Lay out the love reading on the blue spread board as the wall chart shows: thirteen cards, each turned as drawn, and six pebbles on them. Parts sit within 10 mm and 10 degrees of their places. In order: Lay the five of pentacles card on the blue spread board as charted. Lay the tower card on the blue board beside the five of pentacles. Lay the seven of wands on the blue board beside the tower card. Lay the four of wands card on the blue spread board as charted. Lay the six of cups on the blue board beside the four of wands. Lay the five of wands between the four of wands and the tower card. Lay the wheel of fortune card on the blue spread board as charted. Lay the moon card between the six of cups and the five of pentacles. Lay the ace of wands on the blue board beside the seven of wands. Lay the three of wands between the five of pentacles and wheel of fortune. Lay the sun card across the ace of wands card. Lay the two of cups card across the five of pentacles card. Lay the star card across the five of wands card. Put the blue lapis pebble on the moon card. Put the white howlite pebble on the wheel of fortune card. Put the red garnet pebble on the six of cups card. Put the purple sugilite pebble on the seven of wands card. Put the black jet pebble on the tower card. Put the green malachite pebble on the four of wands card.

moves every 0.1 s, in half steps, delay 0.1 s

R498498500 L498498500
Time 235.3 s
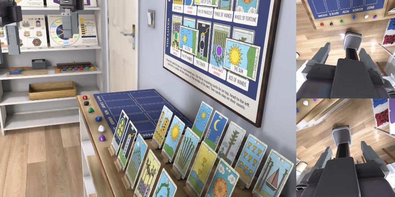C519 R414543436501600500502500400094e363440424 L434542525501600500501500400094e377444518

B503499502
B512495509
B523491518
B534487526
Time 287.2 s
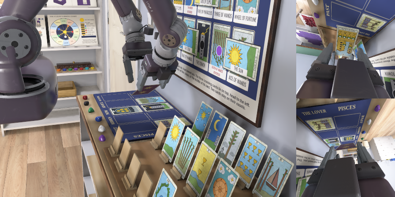C519 R504576488476581553409500459070e478475438 L499575501522584451591500540078e445471517

hold
hold
L502512490498500499500
L504526482497500501500
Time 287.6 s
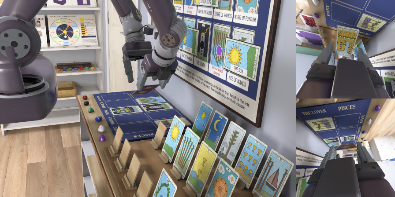C519 R504575488477581553409500459070e478475438 L499576501522584450591500540078e446472517

L506532478
L507532481
L503520488
L501506494
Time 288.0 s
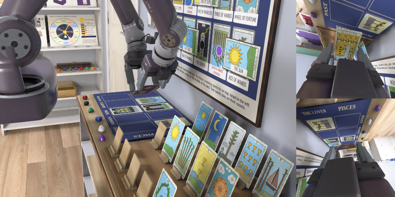C519 R504576488477581553409500459070e478475438 L500583497521584449592501540078e450476517

hold
hold
L497498501500500500489
hold
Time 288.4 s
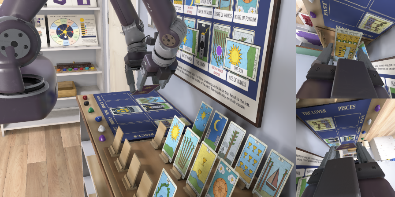C519 R504575488477581553409500459070e478475438 L501583497521584450592501540073e450477516

hold
L498498499498500499500
hold
hold
R498498499500500500517
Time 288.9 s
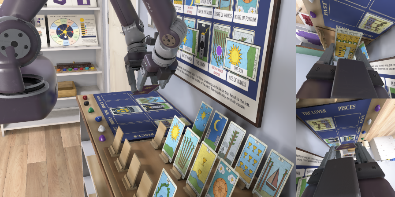C519 R504576488477581553409500459070e478475438 L501583497521583449592501540069e450477517

R498498499502500501500
hold
R500494496 L497494501
R507476481500500496500 L490478513503500497500
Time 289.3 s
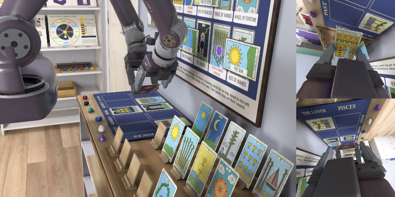C519 R504575488476581554409500459087e478475437 L501583497521583449592501540069e450477517

R514460460500496487500 L483466523510506493500
R526468428497476468500 L480496515522532486500
R540488402492456450486 L482534501533556480500
R546504400487446446500 L488550492538568480500
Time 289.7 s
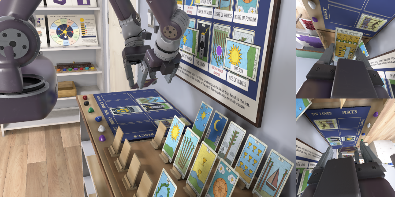C519 R508569477485585551415515449081e474469429 L497581500521587455596490525069e448474515

R541510406482438448500 L494546495539572483500
R536510411476434452500 L491540496537574486500
R533510414472432456500 L490536498535574490500
R533510414468430464500 L490536498533576491500
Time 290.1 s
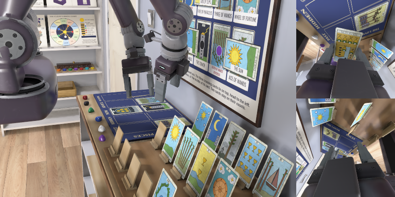C519 R518571456499594535457531415073e472467424 L496591499512595472592479466069e452478509

R534510410465428471500 L492538498531576494500
R539516401463426479500 L492542498529578498500
R539522397463430485500 L493544497528576502500
R530532419473450492500 L495546498523560504500
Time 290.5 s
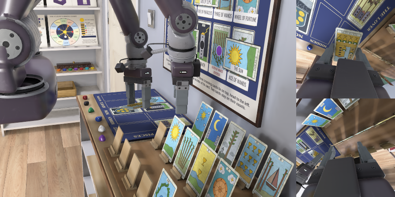C519 R525574439505599515506515401073e474468422 L495599498505599488562488422069e456482504

R520540447482470496500 L495546498516544503500
R509528476490486498500 L494528499508522502500
R501510494
L497498503
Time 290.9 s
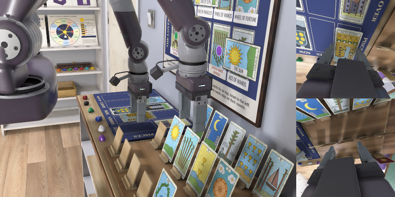C519 R530581427506600503532501405073e479473420 L494608497500600500532500405069e461489499

L497498501500500500500
hold
hold
hold
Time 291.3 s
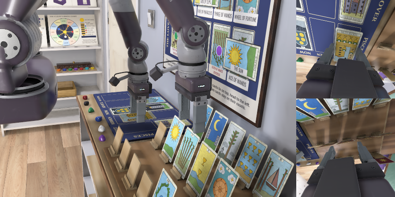C519 R530581427507600502532500405073e480473420 L494608498500600500532500405069e461489499

hold
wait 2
L497498503
hold
R497496503
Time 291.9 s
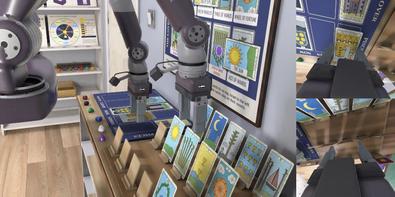C519 R530581427507600502532500405073e480473420 L494608498500600500532500405069e461489499

hold
R497498501
hold
R500504500500498500500 L500502500
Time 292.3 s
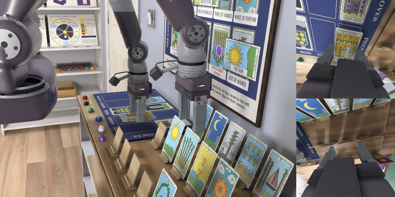C519 R530581427507600502532500405073e479473420 L494608498500600500532500405069e461489499

R502516501 L503508497
R501520503500498500500 L502516496
R499516502 L499524497
R497510501 L500526500
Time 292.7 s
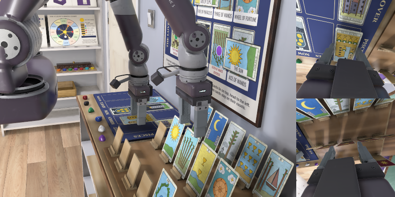C519 R530584427506600502533500406073e481475420 L494611497500600500532500405069e462491499

R497506501 L497528501
R497502501 L497524501
R497500501 L497512501
L497502501
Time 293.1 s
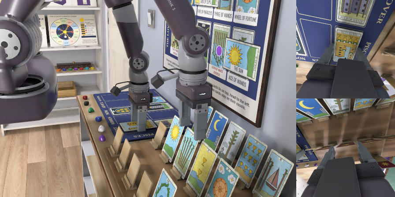C519 R531586427506600502533500406073e482476420 L495617497500600500532500405069e464496499

L497500501
hold
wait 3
R498510499
R500522500
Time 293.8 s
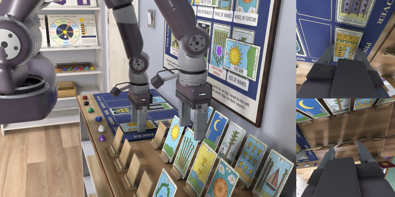C519 R530586427506600502533500406073e482476420 L495617497500600500532500405069e465496499

R500518500
R500506500
hold
hold
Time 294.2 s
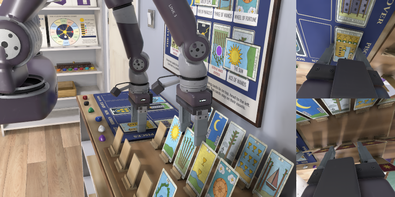C519 R531590427506600502534500406073e484478420 L495617497500600500532500405069e465496499

R497498501501500498496 L498498499500498500504
R497498501
hold
L497498501
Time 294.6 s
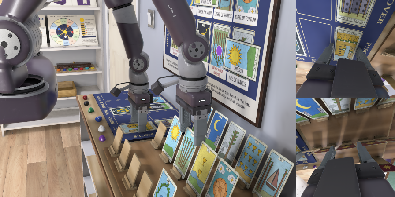C519 R531590427507600503534500406070e484478420 L495617497500600500533500405073e465496498

hold
R497498501499500502500
hold
hold
hold
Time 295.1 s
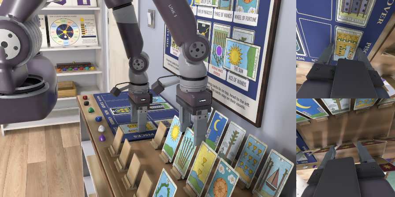C519 R531590427506600502533500406070e484478420 L495617497500600500533500406073e465496498

R499488502 L497484501
R499474502 L497466503498498499500
R489460499 L498450504492480498500
R477448498501504498500 L500440504486460498505
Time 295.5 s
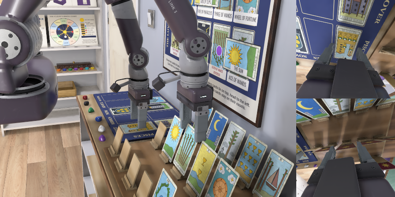C519 R531586427506600503534500406070e483477420 L495612497500600499535499406073e463493499

R456434510509522500500 L499442506481446498500
R438428529518540504500 L501448507478440499500
R439446560526554510500 L502454505476436500500
R448470589531564514500 L502458505475436502500
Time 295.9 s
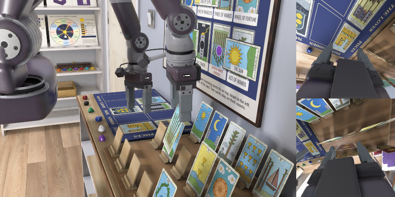C519 R520572433506599513508512401070e469465419 L495599499506598483574484434078e456482506

R459488600532568521500 L504460506473438505500
R465496596531566528500 L504460506473438507500
R468498593531564534500 L504460506473440510500
R467498591526562538500 L502458505473442512500
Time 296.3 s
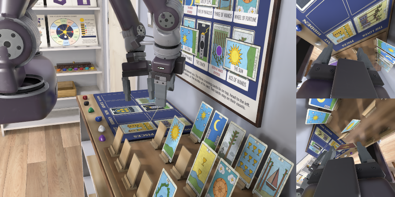C519 R513571451501595530463528412070e467464422 L496592500512595470594480473078e452479511

R469502596524562544500 L502456505470442513500
R469508600520560549500 L502452505469442514500
R474514605514552551500 L503446508468444518500
R479516603511544549500 L505446509470450517500
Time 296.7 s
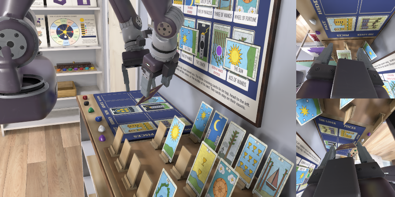C519 R506572475485587548417515446070e474470431 L497580502520587454596492526078e447473517

R485516581508530536500 L508464502482468511500
R488512554503516521500 L505486494492488507500
R492506527502508510500 L502496492
hold
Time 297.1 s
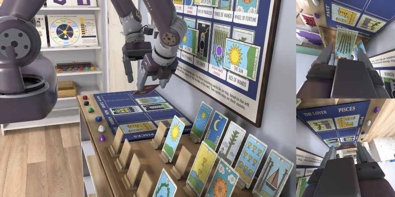C519 R504575488476582552409500459070e478475438 L499575502521584450591501540078e445472518

hold
R498500499 L498498499
hold
hold
